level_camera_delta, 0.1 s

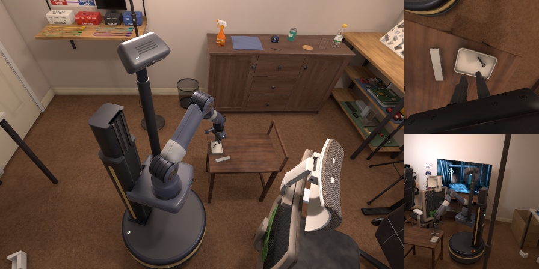R 153 1180 1019, 6 100 7, -60 -3 80, 20. Base. Camera 1783, 3 74 67, 100 -4 0

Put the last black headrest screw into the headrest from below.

R482515526492481505500 B500500500
